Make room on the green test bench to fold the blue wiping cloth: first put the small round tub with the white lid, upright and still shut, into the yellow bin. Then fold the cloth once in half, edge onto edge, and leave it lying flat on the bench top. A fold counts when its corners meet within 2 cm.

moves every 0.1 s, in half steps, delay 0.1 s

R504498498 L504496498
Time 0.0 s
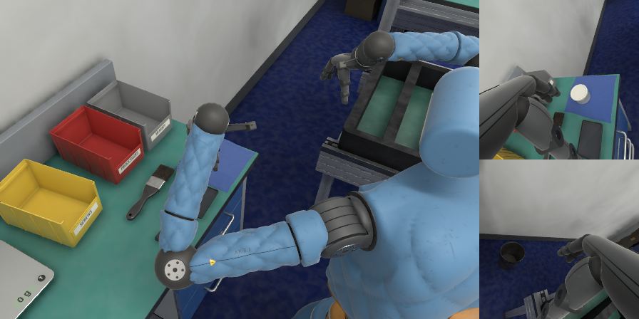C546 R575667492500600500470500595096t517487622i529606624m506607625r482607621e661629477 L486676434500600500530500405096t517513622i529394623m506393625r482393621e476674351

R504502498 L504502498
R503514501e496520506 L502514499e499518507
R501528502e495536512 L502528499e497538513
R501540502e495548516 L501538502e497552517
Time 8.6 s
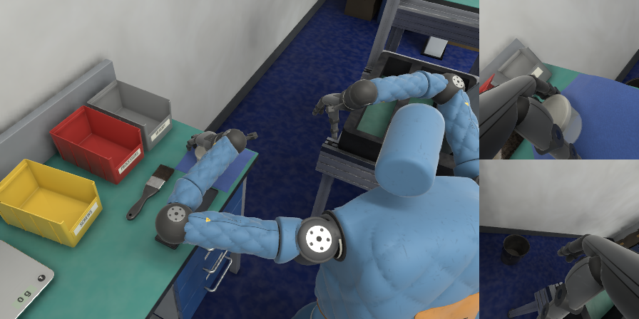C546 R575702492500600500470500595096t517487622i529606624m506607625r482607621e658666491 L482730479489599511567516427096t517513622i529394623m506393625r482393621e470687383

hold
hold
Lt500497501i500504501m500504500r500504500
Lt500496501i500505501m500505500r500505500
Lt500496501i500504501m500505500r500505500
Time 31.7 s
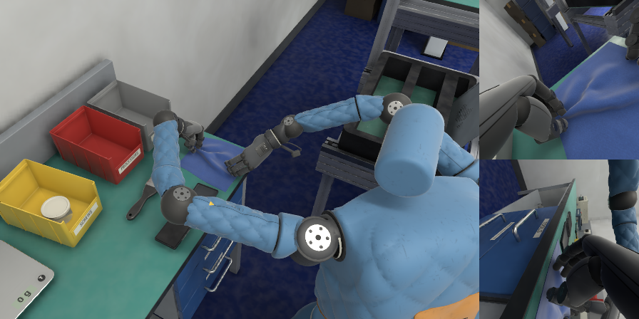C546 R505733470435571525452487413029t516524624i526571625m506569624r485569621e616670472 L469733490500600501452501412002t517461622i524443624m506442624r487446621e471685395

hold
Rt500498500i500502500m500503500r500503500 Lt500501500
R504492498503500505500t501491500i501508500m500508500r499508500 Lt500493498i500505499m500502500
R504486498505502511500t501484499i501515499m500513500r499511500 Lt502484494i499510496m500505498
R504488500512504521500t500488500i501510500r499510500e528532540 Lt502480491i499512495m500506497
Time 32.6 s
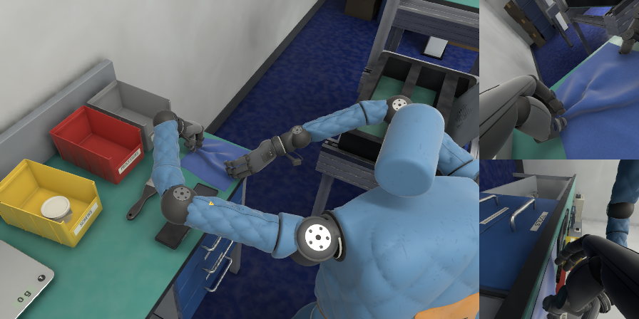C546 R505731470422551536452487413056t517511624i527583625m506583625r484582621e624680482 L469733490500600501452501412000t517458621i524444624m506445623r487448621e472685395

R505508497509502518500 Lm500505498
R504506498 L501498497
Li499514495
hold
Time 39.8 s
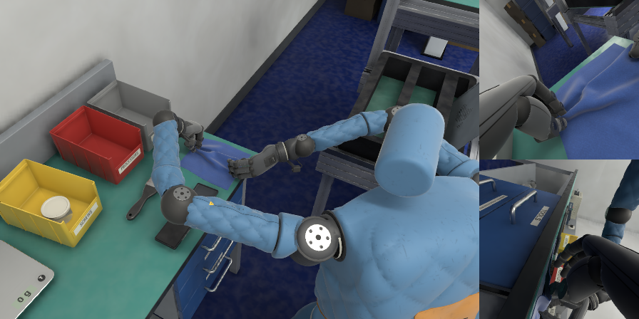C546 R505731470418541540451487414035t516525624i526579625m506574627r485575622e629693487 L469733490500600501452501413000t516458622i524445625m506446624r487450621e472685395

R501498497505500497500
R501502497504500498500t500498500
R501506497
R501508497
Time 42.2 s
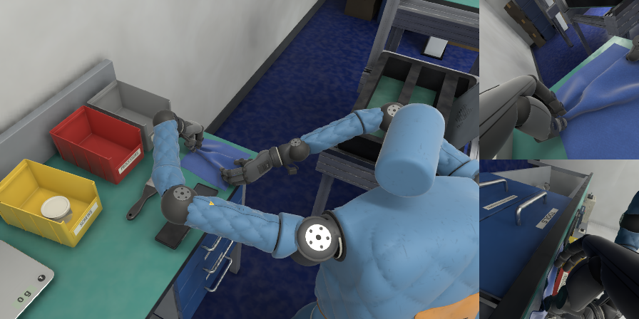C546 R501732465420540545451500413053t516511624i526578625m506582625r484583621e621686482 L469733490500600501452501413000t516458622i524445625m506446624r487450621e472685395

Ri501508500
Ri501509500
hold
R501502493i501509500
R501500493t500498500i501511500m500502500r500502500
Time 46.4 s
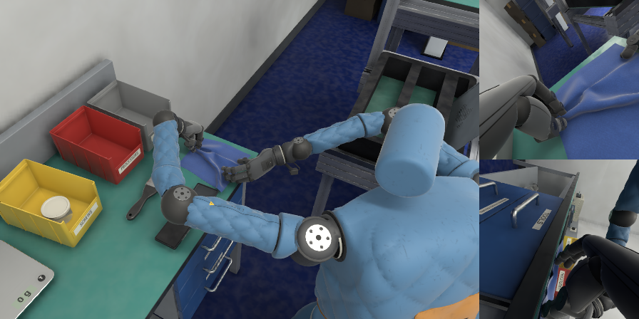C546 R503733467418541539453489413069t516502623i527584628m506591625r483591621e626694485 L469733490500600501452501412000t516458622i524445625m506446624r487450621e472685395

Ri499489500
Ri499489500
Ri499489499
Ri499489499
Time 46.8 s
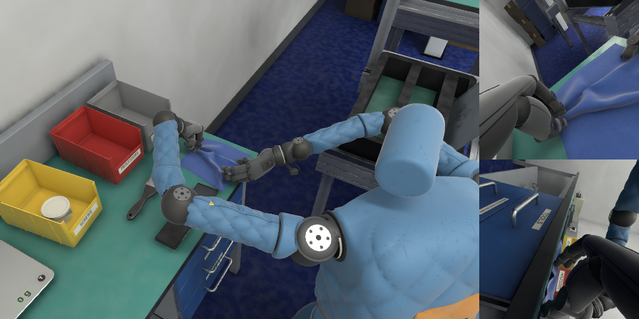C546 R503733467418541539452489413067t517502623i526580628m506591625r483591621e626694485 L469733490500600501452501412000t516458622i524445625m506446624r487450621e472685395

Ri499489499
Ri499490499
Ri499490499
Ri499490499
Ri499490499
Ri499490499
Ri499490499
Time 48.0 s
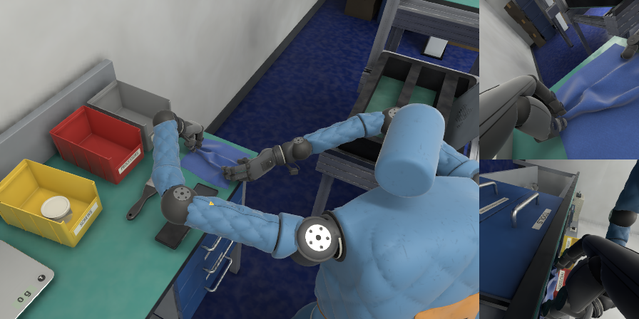C546 R503733467418541540452489413059t517503623i525565627m506591625r483591621e626694485 L469733490500600501452501412000t516458622i524445625m506446624r487450621e472685395

R503498501i499493498
hold
hold
hold
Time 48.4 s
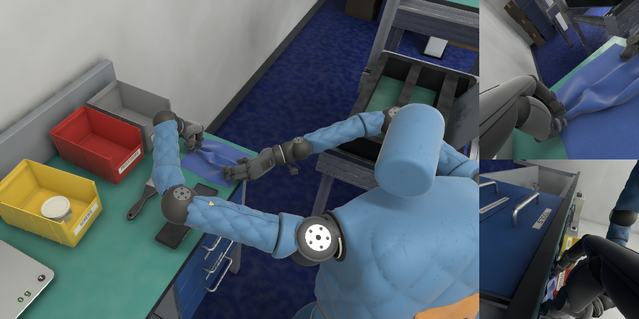C546 R503733468418541540452489413054t517503623i524557625m506591625r483591621e626693485 L469733490500600501452501413000t516458622i524445625m506446624r487450621e472685395

R503500501
hold
R502498499
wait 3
R502498499504500498500
R502498499509500496500
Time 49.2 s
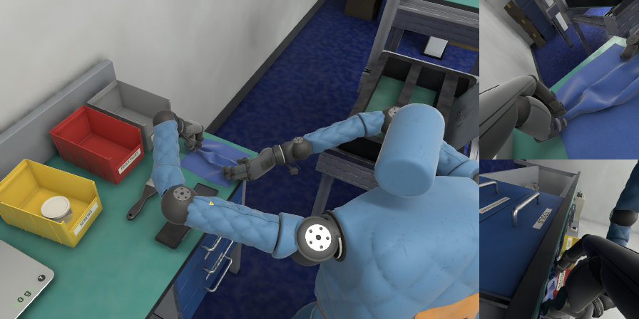C546 R503733468418541540452490413054t517503623i524556625m506591625r483591621e626693485 L469733490500600501452501413000t516458622i524445625m506446624r487450621e472685395

R502498499511500495500
R502498499513500494500
R501498497509500496500i500498500
R500498496
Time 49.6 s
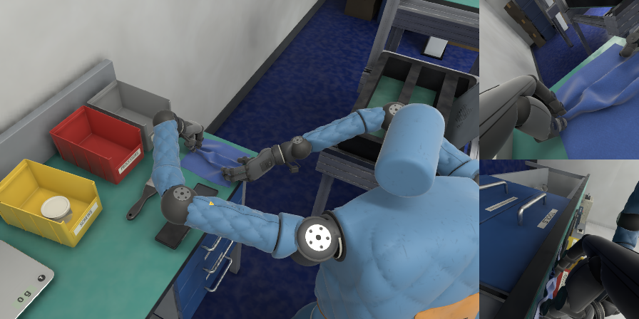C546 R503733468420541544452499412054t518503623i524557625m506591625r483591621e624688484 L469733490500600501452501412000t516458622i524445625m506446624r487450621e472685395

R498500492
R502498499 L502496499
Ri500501500
hold
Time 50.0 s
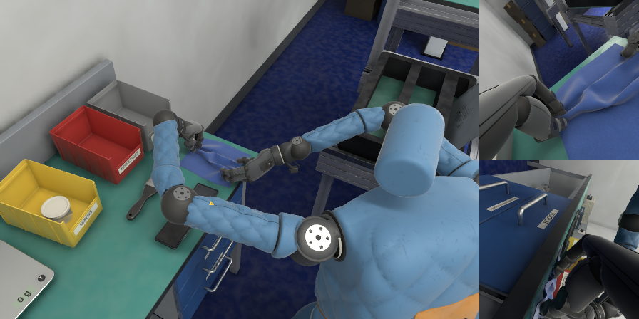C546 R503733467420541544452499412054t518503623i524555625m506591625r483591621e623686483 L469733490500600501452501413000t516458622i524445625m506446624r487450621e472685395

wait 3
R503498496
R501498493
R497498490
R495498485
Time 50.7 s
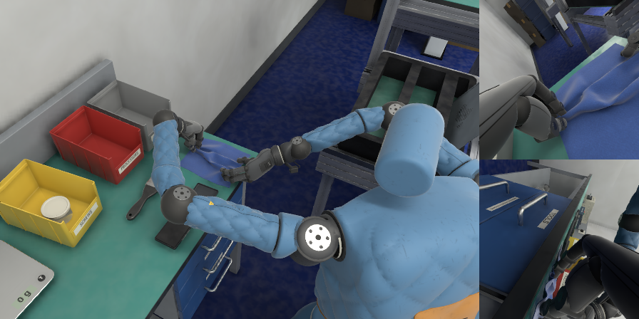C546 R503733467420541544452499412053t518503623i524554624m506591625r483591621e623686483 L469733490500600501452501413000t516458622i524445625m506446624r487450621e472685395

R494498483
R494498483
R495498485
R495498485 L504498498
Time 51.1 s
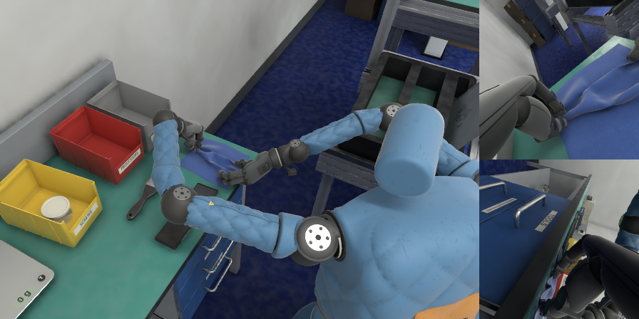C546 R501733464420541544452500412053t518503623i524553624m506591625r483591621e621686481 L469733490500600501452501413000t516458622i524445625m506446624r487450621e472685395

R495498485
R496498487
R498498492
hold
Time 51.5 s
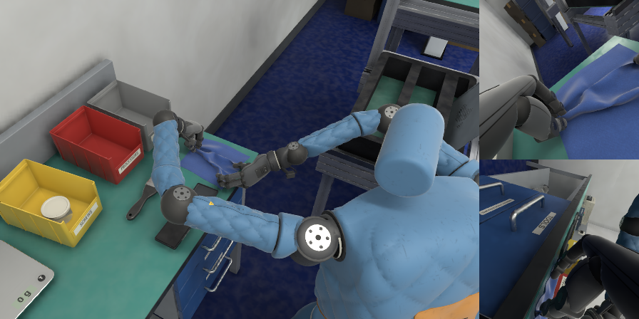C546 R500733461420541544452500412053t518503623i524553624m506591625r483591621e620687480 L469733490500600501452501412000t516458622i524445625m506446624r487450621e472685395

hold
hold
R504488498
R504480498
R508476507497500504500
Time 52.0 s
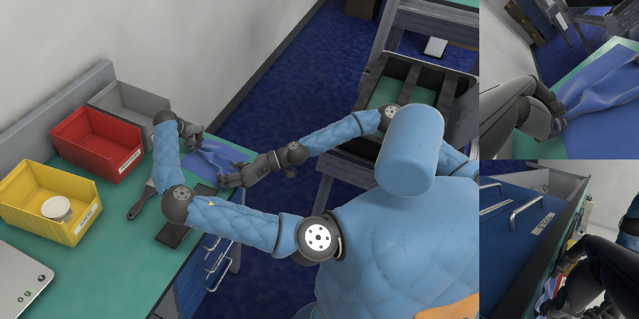C546 R500732461420541544452499412054t518503623i524555624m506591625r483591621e619686480 L469733490500600501452501412000t516458622i524445625m506446624r487450621e472685395

R514480520495502504500
R519488531494502505500
R521494530494500505500
R519500531493500504500
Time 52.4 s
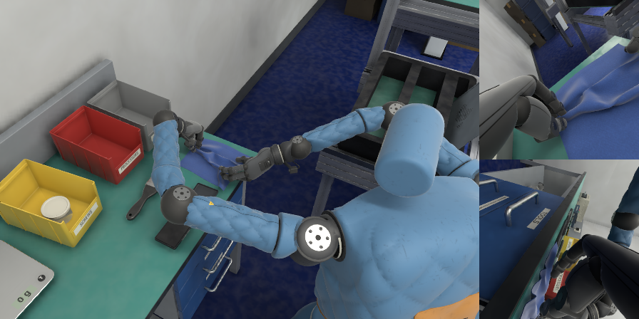C546 R502729466419541543451495413054t518503623i524555625m506591625r483591621e623686483 L469733490500600501452501412000t516458622i524445625m506446624r487450621e472685395

R517500525495500503500
R511500513
hold
hold
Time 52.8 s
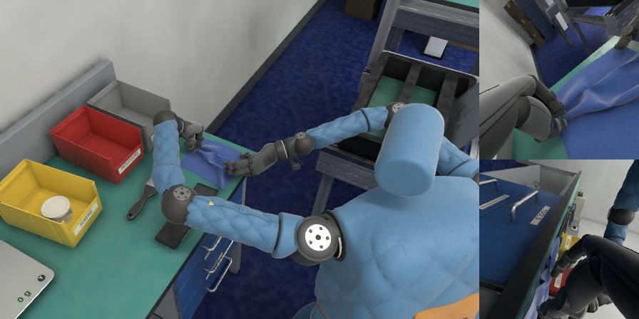C546 R505729470419541541451491413054t518503623i524555625m506591625r483591621e628689486 L469733490500600501452501412000t516458622i524445625m506446624r487450621e472685395

R502496499t505510500i500505500
Rt504521501
Rt501517501i500505500
Rt500515501i500505500
Rt501515500i500505500
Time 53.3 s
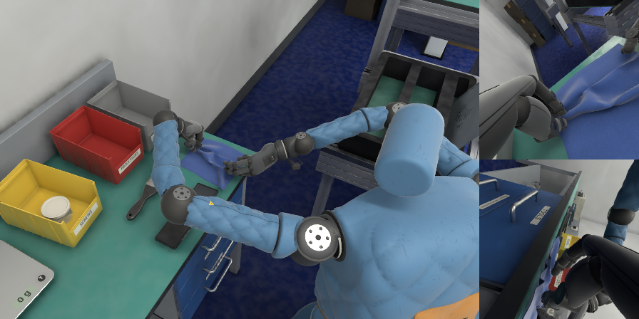C546 R505729470419541541451491413040t521519624i525560625m506591625r483591621e628689486 L469733490500600501452501412000t516458622i524445625m506446624r487450621e472685395

Rt501513499i500505500
Ri501506500
Ri501507500
Rt500501500i501507500
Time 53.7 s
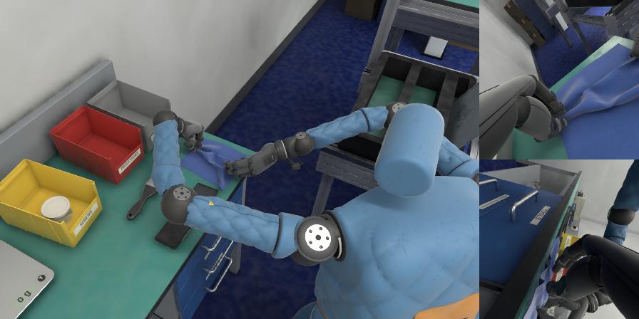C546 R505729470419541541451491413029t522533624i525565625m506591625r483591621e628689486 L469733490500600501452501412000t516458622i524445625m506446624r487450621e472685395

Ri501508500
Ri501508500
Ri501507500
hold
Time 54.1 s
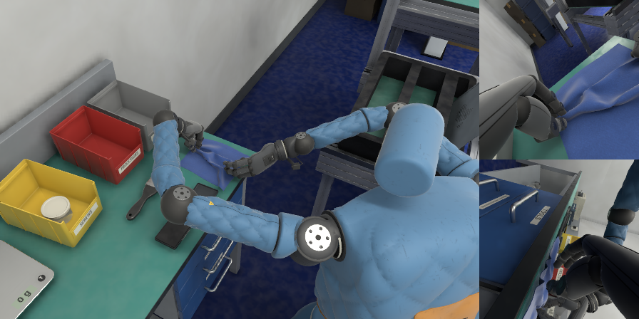C546 R505729470419541541451491413032t522535624i526577625m506591625r483591621e627689486 L469733490500600501452501413000t516458622i524445625m506446624r487450621e472685395

R504502498504500498500
R502506499505500497500
R501508497505500497500
R504508498504500498500
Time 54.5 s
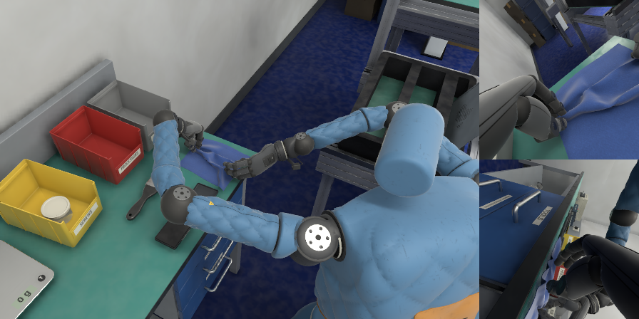C546 R505730470419541542451494413034t522535624i527581625m506591625r483591621e627688486 L469733490500600501452501413000t516458622i524445625m506446624r487450621e472685395

R504506498
R504504498
hold
hold
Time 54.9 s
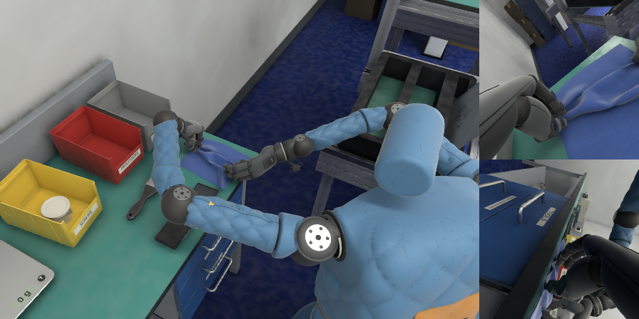C546 R505732470419541543451495413034t521535624i527581625m506591625r483591621e627689485 L469733490500600501452501412000t516458622i524445625m506446624r487450621e472685395

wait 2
R502498499
R502500499
hold
R502500499
hold
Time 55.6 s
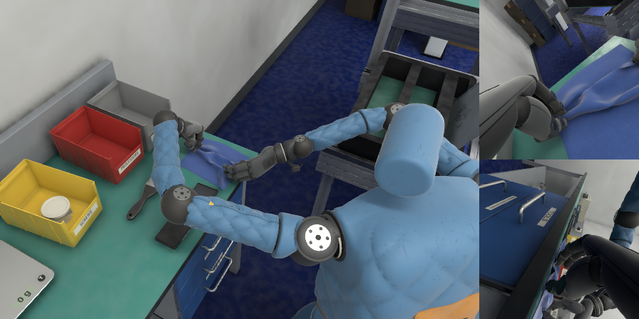C546 R505733470419541543451495413034t522535624i527581624m506591625r483591621e627689485 L469733490500600501452501412000t516458622i524445625m506446624r487450621e472685395

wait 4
R504500498
hold
hold
Ri499493500
Ri500495501
R502500499i499489499
Ri499489499
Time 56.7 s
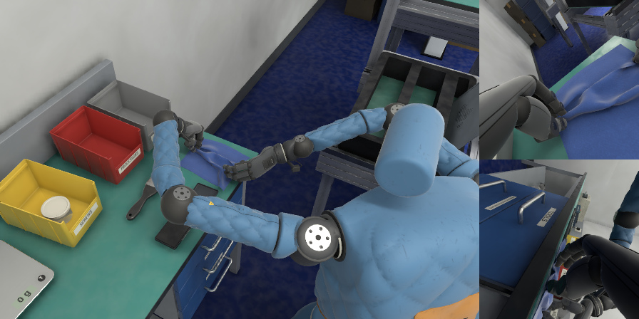C546 R505733469419541543451495413033t522535624i526579625m506591625r483591621e627690486 L469733490500600501452501412000t516458622i524445625m506446624r487450621e472685395

Ri499489498
Ri499489498
Ri499489497
Ri499490497
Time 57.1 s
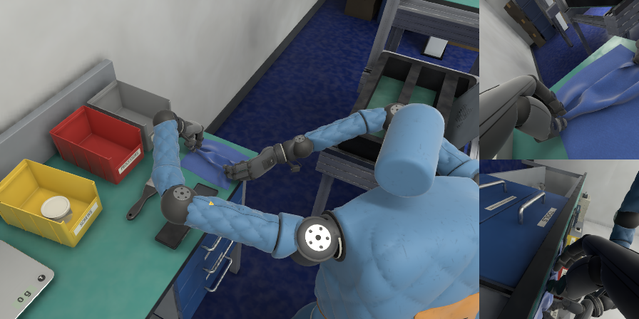C546 R505733470419541543451495413027t522535624i525567624m506591625r483591621e626690485 L469733490500600501452501412000t516458622i524445625m506446624r487450621e472685395

Ri499490496
Ri499490496
Ri499491496
Ri499492497
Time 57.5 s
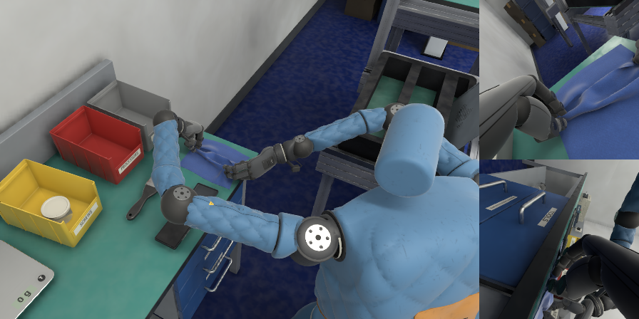C546 R505733470419541543451495413020t521536624i524554619m506591625r483591621e626690485 L469733490500600501452501413000t516458622i524445625m506446624r487450621e472685395

Ri499492497
Ri499492496
Ri499492496
hold
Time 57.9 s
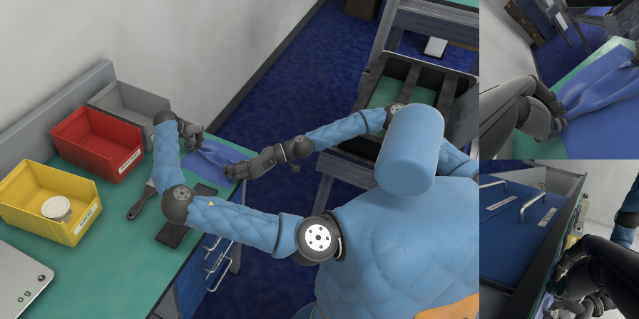C546 R505733470419541543451495413020t521533624i524548617m506591625r483591621e626690485 L469733490500600501452501412000t516458622i524445625m506446624r487450621e472685395

Rt502511498
hold
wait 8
R503490496 L504490498
R502480495499500498500 L504482498
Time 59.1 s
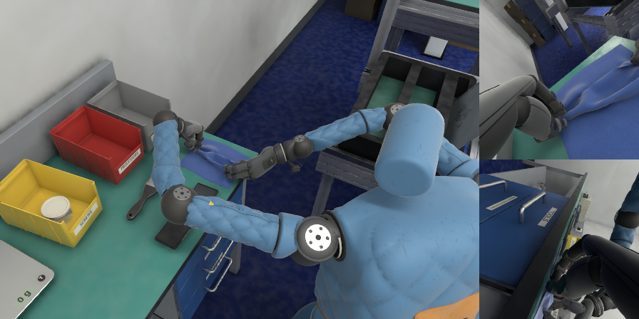C546 R505733470419541543451495413019t521534625i524547617m506591625r483591621e626690485 L469733490500600501452501412000t516458622i524445625m506446624r487450621e472685395

R501474497498500496500 L503476496
R501476497497500495500 L501474497
R503478496 L501478497
R503480496498500496500 L502480499
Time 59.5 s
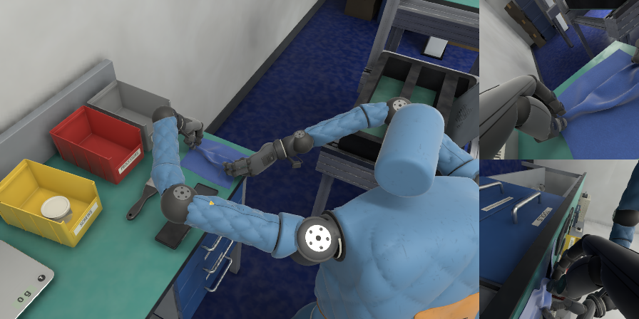C546 R505728469421544542451496413019t521534625i524547617m506591625r483591621e626683484 L469729490500600501452501413000t516458622i524445625m506446624r487450621e472683395

R504486498 L502486499
hold
hold
hold
R501482493498500501500 L502484495
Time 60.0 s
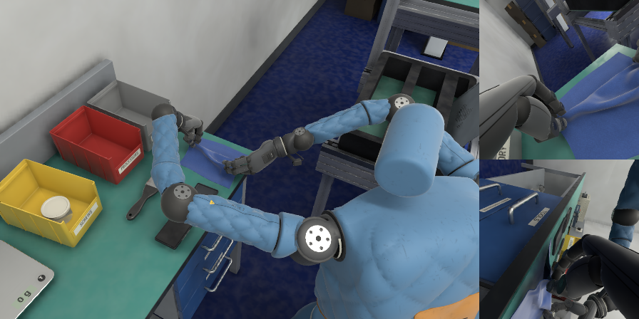C546 R505727469421545542451496413019t521534625i524547617m506591625r483591621e625679483 L469727490500600501452501412000t516458622i524445625m506446624r487450621e472683395

R498468487494498501500 L497470490498500501500
R494460483491498500500 L492462484496500502500
R491458482491500500500 L490462480495500503500
R489460477492500502500 L490464476495500503500
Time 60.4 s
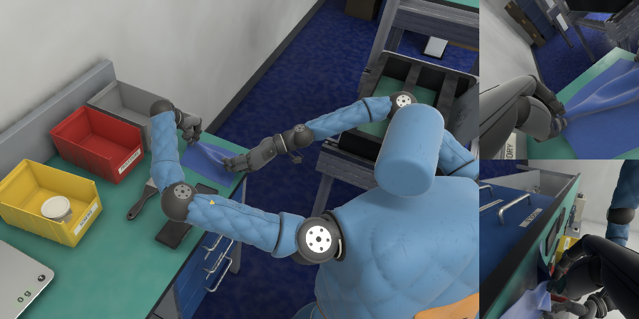C546 R504722467421547540452492413019t521534625i524547617m506591625r483591621e625675481 L468722488500600500452499412000t516458622i524445625m506446624r487450621e472681395

R489464474492500502500 L491466473495500503500
R491470478492500502500 L493474477495500503500
R492476484494500501500 L494480483
R497486490 L497488490
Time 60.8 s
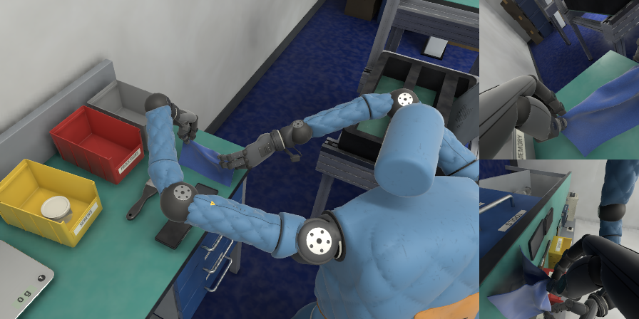C546 R501714462421549537452486413019t521534625i524547617m506591625r483591621e623670478 L465716483498600496452495413000t516458622i524445625m506446624r487450621e472679393

L500494496499500503500
hold
hold
hold
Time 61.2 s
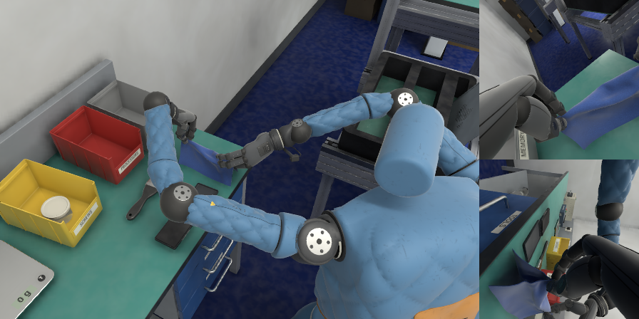C546 R500713461421549536452485414019t521534625i524547617m506591625r483591621e622669477 L464715482497600495452494413000t516458622i524445625m506446624r487450621e472678392

hold
R499494494498500501500 L501494493498500501500
R496490493495500503500 L502492490496500502500
R507498510491500504500 L512498507493500504500
R520510532488500508500 L526508530487500506500
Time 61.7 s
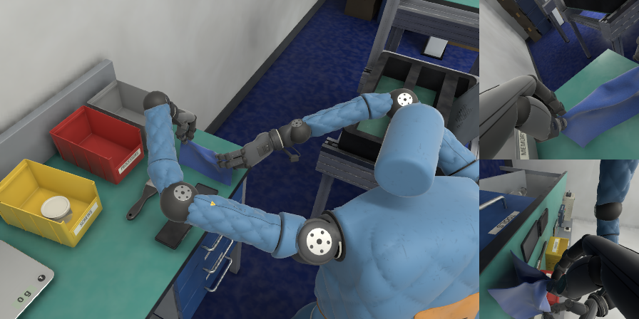C546 R499712460420549535452484414019t521534625i524547617m506591625r483591621e622670477 L464715481496600493452492413000t516458622i524445625m506446624r487450621e472678392

R528520544487500509500 L532518542487500509500
R527526542487500506500 L527522542488500508500
R523526538489500505500 L523524538490500507500
R523528538490500507500 L523524538489500505500
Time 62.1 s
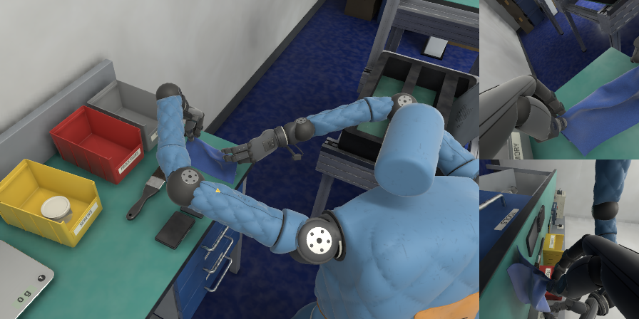C546 R504717469418548531453473416019t521534625i524547617m506591625r483591621e628681485 L469718489491598484452482414000t516458622i524445625m506446624r487450621e476675403

R525530541488500508500 L526526539489500505500
R527530540488500508500 L527528540490500507500
R526532539489500505500 L524526540490500507500
R525532537489500505500 L520526537490500507500
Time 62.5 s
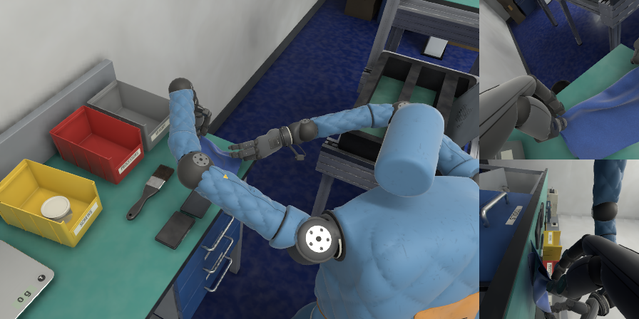C546 R509724477415546527455464419019t521534625i524547617m506591625r483591621e634693490 L474725497487596476453473416000t516458622i524445625m506446624r487450621e481675415

R520526532490500507500 L519522531492500506500
R516518523492500506500 L518514522495500504500
R510508511496500502500 L512504510
hold
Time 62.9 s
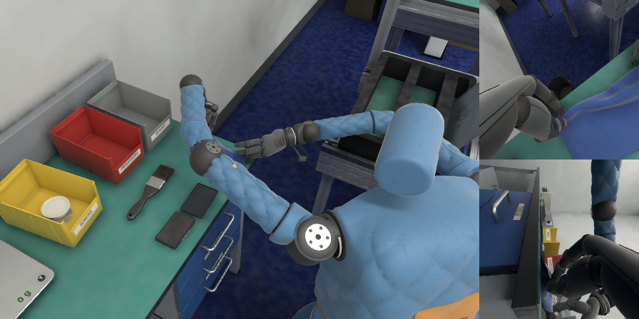C546 R513730484413544523457456422019t521534625i524547617m506591625r483591621e639702492 L477730504483594470455466418000t516458622i524445625m506446624r487450621e487676425

L503496496500500500500
hold
hold
hold
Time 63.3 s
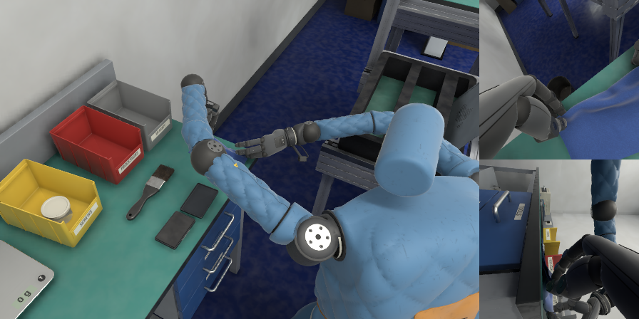C546 R513730485413545523456455422019t521534625i524547617m506591625r483591621e639702492 L478730505483594470454465418000t516458622i524445625m506446624r487450621e487676426

Rt500504498i500502501m500493500r501493501
Rt495483498i503532508m500483500r502483500 Lt503486494i499509496m500502499r500496501
Rt494476497i503537508m500489500r501489500 Lt501504500i501495500m500490501r499485501
Rt496480499i503529504 Lt500521502i501485500m500481501r498473501
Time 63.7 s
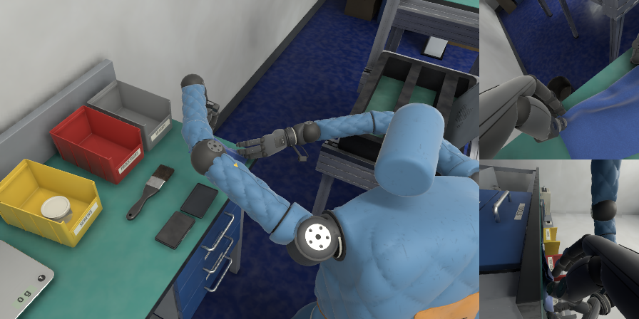C546 R513730485414545523456456422030t518526624i525566624m506579625r485579621e639702492 L478730505483594470454465418000t516458622i524445625m506445624r487448622e487676426

Rt499494500i501506500 Lt500527502i502479500m500485500r498480500
Ri500496500 Li502482500m500486500r499491499
Rt501503501 Lt500510500i501491500r500496499
Ri500497500 Lt500503500r500497499
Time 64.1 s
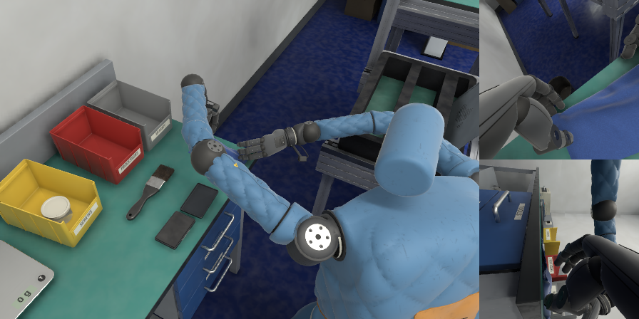C546 R513730485414545523456456422048t516515623i526579625m506578625r485578621e639702492 L477730505483594470454465418042t517483623i526424624m506425624r485426622e487676426

Lm500499500
hold
hold
R506488499 L502488499
R510474497 L501474502
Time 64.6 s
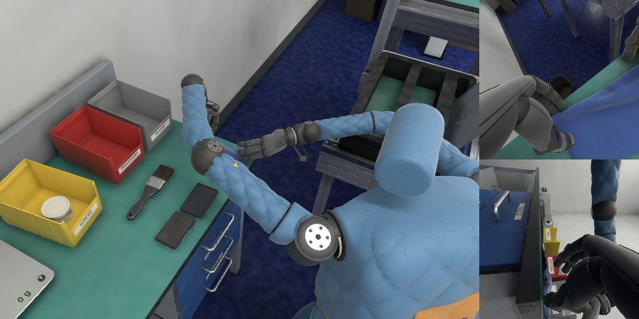C546 R513730485414545523456456422045t517516624i526578625m506578625r485578621e639702492 L477730505483594470455465418045t517485623i526423625m506422625r485423621e487676426

R515464499 L502464504
R521462501 L503462501
R521464503505498496500 L500464496504500498500
R524466504510498488500 L497464490511500495500
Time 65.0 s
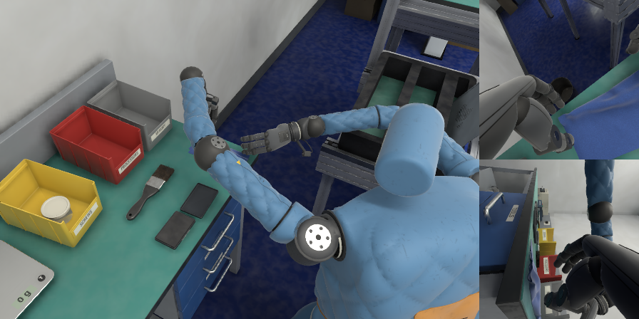C546 R516723485414545523456456422045t517516624i526578625m506578625r485578621e642697493 L477723506484594470454466418045t517485623i526423625m506422625r485423621e489674427

R526466503515496481500 L496462482516500492500
R529466504519496475500 L494460474522500489500
R527468505519498475500 L493464472522500487500
R524472504518498478500 L493466472521500488500
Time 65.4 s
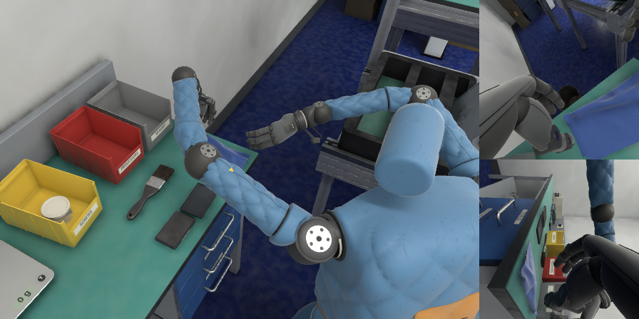C546 R522717487420554527453473416045t517516624i526578625m506578625r485578621e643677491 L475716502490598483453480414045t517485623i526423625m506422625r485423621e484672419

R522478505514498482500 L496470478515500490500
R518480505509498487500 L497476481513500494500
R513488503505498493500 L499486489507500496500
L502492495504500498500
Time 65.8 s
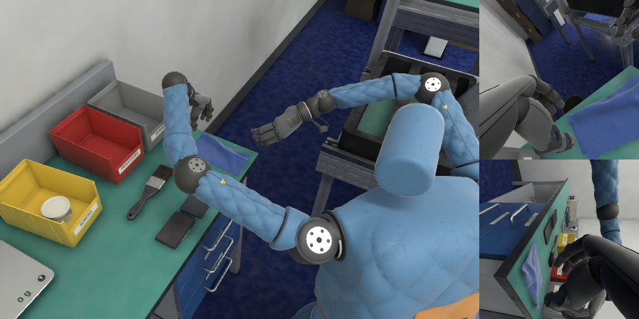C546 R526713488427561531452486413045t517516624i526578625m506578625r485578621e642661484 L474711498496600494452493413045t517485623i526423625m506422625r485423621e478673409

hold
hold
L499506489t500498500i500501500m500501500r500501500
L497518479t500493500i499506500m500507500r501506500
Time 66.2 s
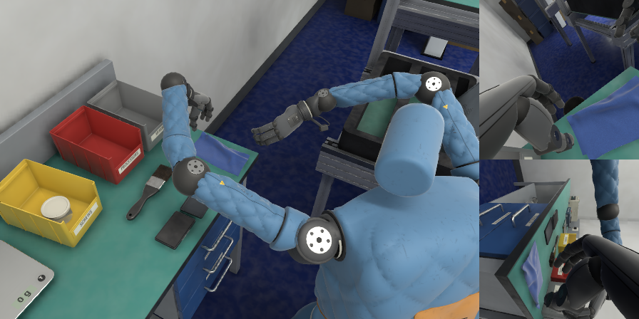C546 R526713488427561531452487413045t517516624i526578625m506578625r485578621e642660484 L474711498497600495452494413045t517484623i526423625m506422625r485423621e478673407

L494528470502500499500t500488500i499512500m500512500r501512500
L493534463t500488500i499512500m500512500r501512500
L494540461502500499500t500489500i499511500m500511500r501511500
L496546464t500497500i500505500m500505500r500505500
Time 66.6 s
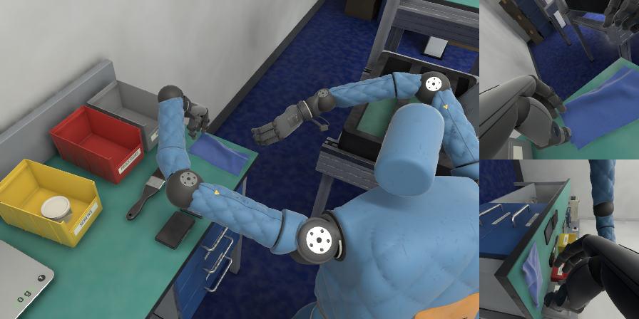C546 R526713488427561531452487413045t517516624i526578625m506578625r485578621e642660484 L472718492498600496452495413021t517472624i525435625m506435625r486435621e475677401

L497548475t500497500i500504500m500503500r500503500
L501546484t500498499
L503536492t501491497i500506498m500503498r500501500
L503522496t500499500i500501500m500501500
